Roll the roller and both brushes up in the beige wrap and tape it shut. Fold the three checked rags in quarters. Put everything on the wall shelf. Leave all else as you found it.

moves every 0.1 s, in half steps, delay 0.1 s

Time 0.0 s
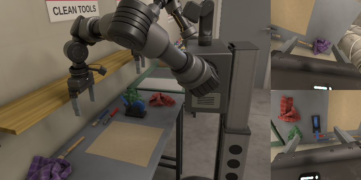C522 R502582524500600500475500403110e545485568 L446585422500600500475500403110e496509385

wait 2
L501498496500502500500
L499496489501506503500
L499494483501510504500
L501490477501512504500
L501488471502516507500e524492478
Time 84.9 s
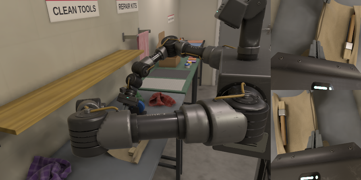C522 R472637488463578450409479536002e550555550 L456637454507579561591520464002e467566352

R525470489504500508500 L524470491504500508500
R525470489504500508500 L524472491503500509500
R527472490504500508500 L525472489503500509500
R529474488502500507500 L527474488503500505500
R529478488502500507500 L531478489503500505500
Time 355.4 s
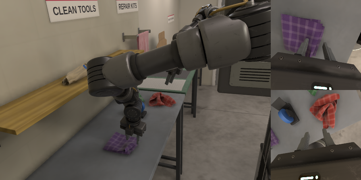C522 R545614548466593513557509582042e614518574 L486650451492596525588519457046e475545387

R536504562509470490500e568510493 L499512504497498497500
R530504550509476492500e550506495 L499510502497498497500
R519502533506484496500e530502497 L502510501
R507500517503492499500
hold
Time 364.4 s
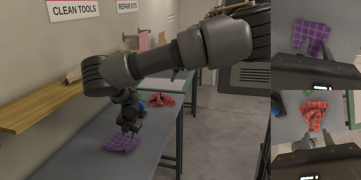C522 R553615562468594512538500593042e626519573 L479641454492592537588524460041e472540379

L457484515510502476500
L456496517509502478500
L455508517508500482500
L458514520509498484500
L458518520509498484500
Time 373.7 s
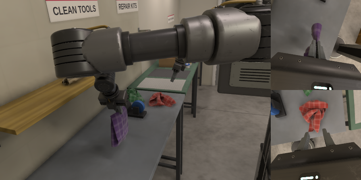C522 R553615562468594512538501593042e626519573 L475606446512588546597499476004e467520357

hold
L500498500500498500500
L497488497500494500500
L494474492502490501500
L492452485502484501500
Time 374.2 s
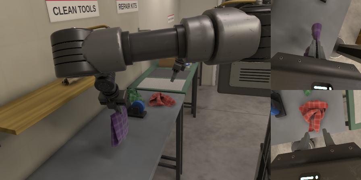C522 R553615562468594512538501593042e626519573 L474604446511588546598499479004e467519356

L490436480504476501500
L486430479504474501500
L486430479504474501500e506452470
L486430479502472501500
L485432480503472499500
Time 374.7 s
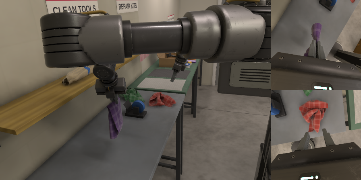C522 R553615562468594512538500593042e626519573 L471586441499587550600501501004e468508346

L485430480504474499500
L486428479504474501500
L487430477504472501500
L487430477502472501500
L485430480502472501500
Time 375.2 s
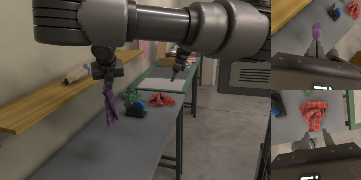C522 R553615562468594512538501593042e626519573 L467568435486585551596500527004e471496339

L480430483502470501500e516444495
L477434488502470501500e516444501
L475436492501468503500
L473440493501468503500
L472440495501468503500
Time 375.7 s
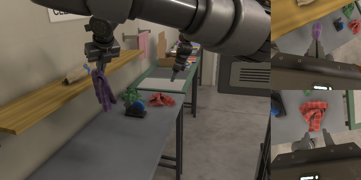C522 R553615562468594512538500593042e626519573 L461549431471583547585500553004e475482339

L472440495502468501500
L472440495502468501500
L472442497501470503500
L469446498501470503500e524444529
L456456507499472502500e524446535
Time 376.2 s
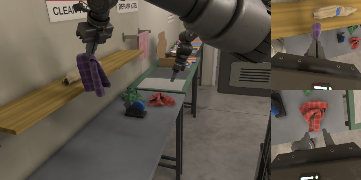C522 R553615562468594512538500593042e626519573 L454533430458582538566500575004e480470344

L440470516499476502500e514468542
L431486524500480500500
L428496527502484501500
L430502528501486503500
L430502528499486502500
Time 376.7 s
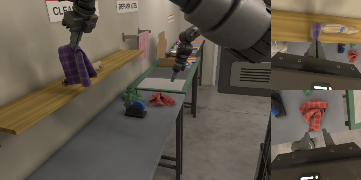C522 R553615562468594512538501593042e626519573 L437528435451582529551500586004e480467357

L432500526499488502500
L434502527501488503500
L436512528501488503500
L439522524499488502500
L452524518500492500500
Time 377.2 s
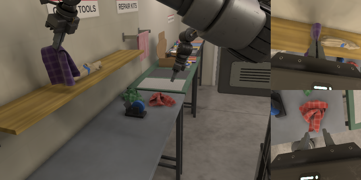C522 R553615562468594512538500593042e626519573 L419529442448582523540500592004e478472372

L471520512500496500500
L488512505
hold
hold
hold
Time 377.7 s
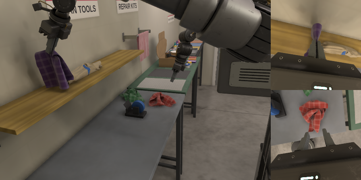C522 R553615562468594512538500593042e626519573 L413533444447582521538500593004e478474376

hold
L498502499500498500500
hold
hold
hold
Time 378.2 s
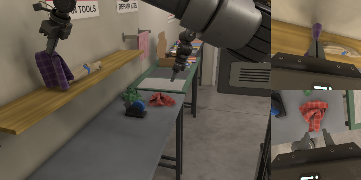C522 R553615562468594512538501593042e626519573 L413533444447582521537500593004e478474376

hold
hold
L499506497
L496514494
L492524491
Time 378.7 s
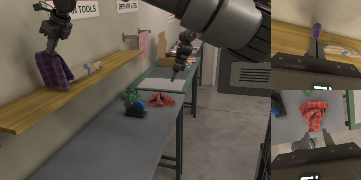C522 R553615562468594512538501593042e626519573 L413534444447582521537500593004e477475375

L490532486
L487528477502500501500
L485520468504500501500e492504466
L485512463504500499500e493504462
L485506462
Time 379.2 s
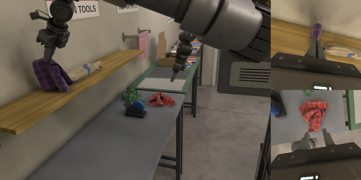C522 R553615562468594512538501593042e626519573 L410541438447582522537499593004e475478368

L484504459504500499500
L485506462505500497500
L485508463
L485510463503498499500
L485514463504498499500
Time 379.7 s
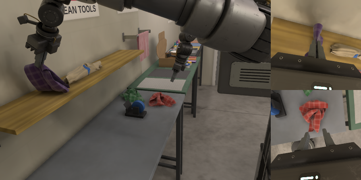C522 R553615562468594512538501593042e626519573 L406542428448582525537495593004e473481358

L486516464505500497500
L486518466505500497500
L486518466
L486520466503500499500
L488520467504500499500
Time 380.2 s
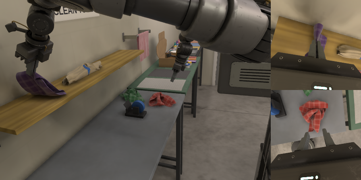C522 R553615562468594512538501593042e626519573 L402547419449581528537491593004e472485349

L487522468
L489524469
L488528471503500499500
L488530471
L487528470
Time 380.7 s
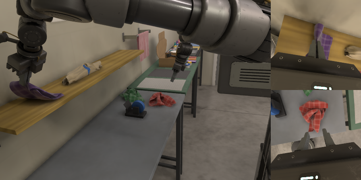C522 R553615562468594512538501593042e626519573 L399554410450581530537488592004e472491341

L488528471
L492532474503498499500
L491534476
L490534478e500514487
L492534480502500501500
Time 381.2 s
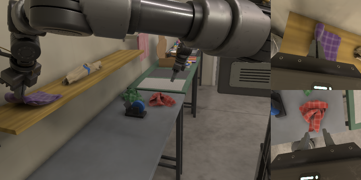C522 R553615562468594512538501593042e626519573 L396563403450581531536487592004e471496337

L496526486
L497516491
L499508496
hold
hold
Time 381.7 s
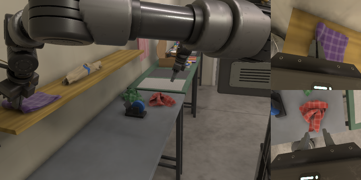C522 R553615562468594512538500593042e626519573 L395568400450581532537486592004e471498335

hold
L496498492501500498540
L494496487
L494496485500500500500
L497496489
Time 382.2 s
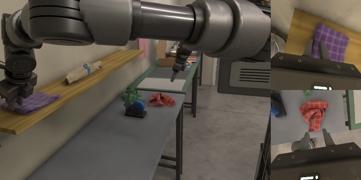C522 R553615562468594512538501593042e626519573 L394567399451581532537486592036e472498334

L499496491
L498496493
L499490497498500499500
L502478501496500499500
L505462504492502498500
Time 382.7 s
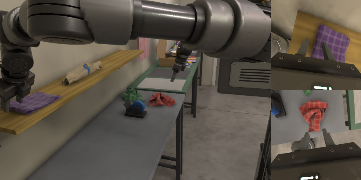C522 R553615562468594512538500593042e626519573 L393565397451581531537487592044e472497334

L509450505490502497500
L521448507491502495500
L531452508491504495500
L539456509491506495500
L542460507491506495500
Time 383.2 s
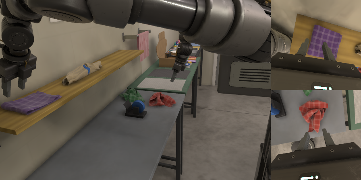C522 R553615562468594512538501593042e626519573 L400552399455586526540493592044e474487337

L542460507490506492500
L542460507490506492500
L543460510492506493500
L541464509492504493500
L532470506493504496500
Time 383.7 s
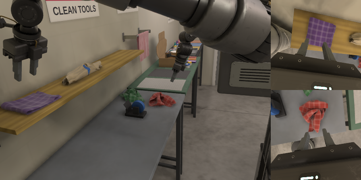C522 R553615562468594512538501593042e626519573 L411541401461590521544498590044e477478340

L522480505495504496500e510476509
L510490501
hold
hold
hold
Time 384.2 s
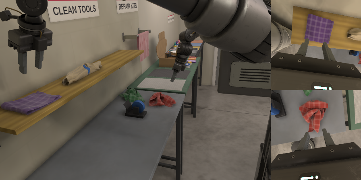C522 R553615562468594512538500593042e626519573 L414538402463591519545500589044e478475341

R499506496501494496500
R497514489500490494500 L500500500
R495524484499482489500
R492534479501476485500
R492538474501474484500
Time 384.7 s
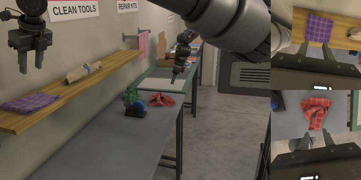C522 R552620559474596509526498597042e618520574 L414538402463591519545500589044e478475341

R490538472500472481500
R492538472500472481500
R494538475499474483500
R494544475499472483500
R493548477499472485500
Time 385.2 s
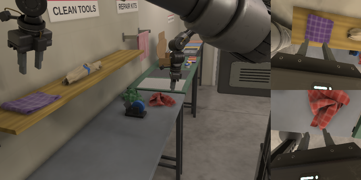C522 R550631551489599504499496600042e600524573 L414539402463591519545500589044e478475341

R494556479497474484500e433524486
R495558484496476486500
R495546488497482491500
R497530491498488493500
R499514496
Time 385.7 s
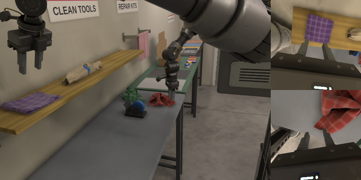C522 R548644547500600500480500598042e586531569 L414539402463591519545500589044e478475341

hold
hold
hold
R500506500
R500512500500502500500
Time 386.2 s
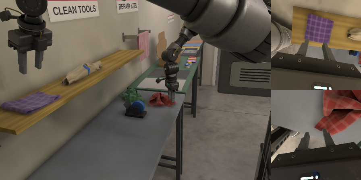C522 R548645547500600500479500598042e586532569 L414538402463591519545500589044e478475341

R500522500498504499500
R500530500496506501500
R500536500497506501500
R500534500498506499500
R500526500498506499500
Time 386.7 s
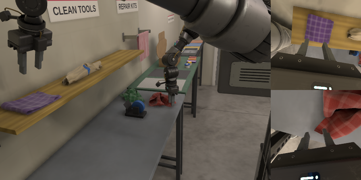C522 R548653547501600498484502599042e584537567 L414538402463591519545500589044e478475341

R500516500
hold
R500502500
R500500500
hold
hold
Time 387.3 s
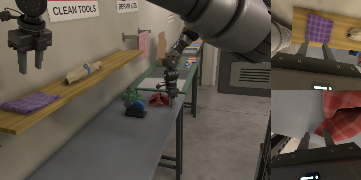C522 R548656547500600498485502599042e584539567 L414539402463591519545500589044e478475341

R500500500
R500502500
R500504500
R500504500
R500504500
R500504500500502500497
R502504501
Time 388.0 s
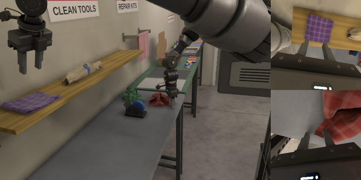C522 R548657547500600498485502599042e584539566 L414539402463591519545500589044e478475341

R501504503
R501502504500500500495
R500502506500500500492
R500502506
R501502504500500500496
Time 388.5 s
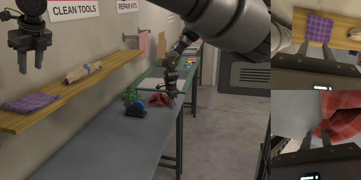C522 R548657548500600498486502599031e584540567 L414538402463591519545499589044e478475341

R501504504
R501504504498500499496
R500504506
R500504506500498500495
R500504506
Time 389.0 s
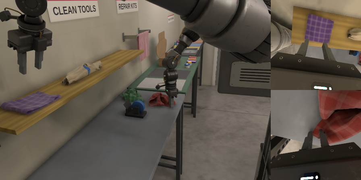C522 R548657549500600497486503599018e584540567 L414539402463591519545499589044e478475341

R501504504500500500496
R500504506
R500504506498500499493
R499504508500500500493
R500502506500500500495
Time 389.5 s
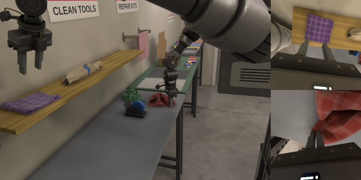C522 R548657551500600497486503599002e584539567 L414539402463591519545499589044e478475341

R499504508
R499504508
hold
hold
hold
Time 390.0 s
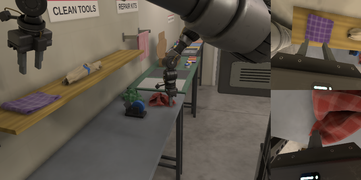C522 R548657552500600497486503599000e584539567 L414538402463591519545499589044e478475341

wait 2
R500498500
R500494500502500501510
R500492500504500499507
R500490500504502499514
R501490498
R501490498500504500520
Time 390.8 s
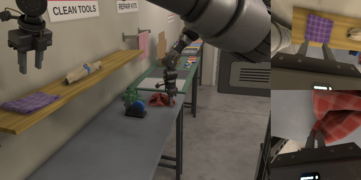C522 R548655552500600500487500599004e585538567 L414539402463591519545500589044e478475341

R501494498500504500500
R501498498500504500507
R501504498500504500500
R501508498500504500500
R501510498
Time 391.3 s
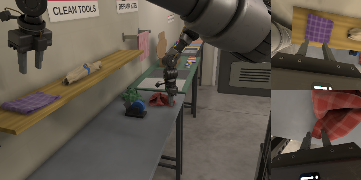C522 R548655552500600500490500600031e585538567 L414538402463591519545500589044e478475341

R500510500
R500506500
hold
hold
R500502500
R500504500
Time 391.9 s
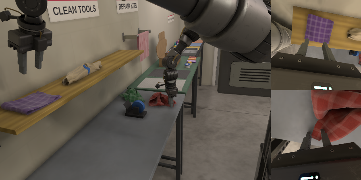C522 R548657552500600500491500600031e585539567 L414538402463591519545500589044e478475341

R500506500
R500506500
hold
R502506501
R502506501500500500497
hold
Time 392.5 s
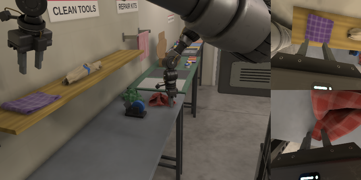C522 R548657552500600500491499600031e584540567 L414538402463591519545499589044e478475341

hold
hold
R501506498
hold
R503506499498500499497
hold
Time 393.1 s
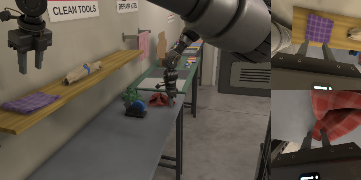C522 R548657552500600501491499600026e584540567 L414538402463591519545499589044e478475341

hold
hold
R502506501498500499497
hold
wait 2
R501506498498500499497
